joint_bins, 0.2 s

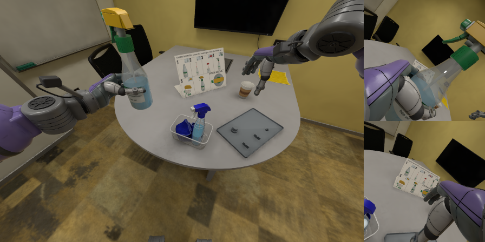R joints 125 67 -89 119 64 -68 53, 530 -236 376, 17 1 -98, 98 8 17, 84, tips 15 -3 124, 21 96 126, 4 96 126, -13 97 121. L joints 89 78 -79 128 165 12 0, 500 130 383, 25 -96 -14, -97 -26 0, 61, tips 15 -11 124, 20 -88 127, 4 -86 125, -13 -88 121. Torso joints 455. Base. Head 0 48. Camera 155 0 589, 67 0 -74, 0 -100 0

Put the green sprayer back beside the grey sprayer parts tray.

128 128 128 128 128 128 128 224 128 128 128 128 128 128 128 128 128 128 128 128 129 128 127 128 129 128 127 121 128 128 128 128 128 128 128 128 128 128 128 128 128 131 99 134 128 128
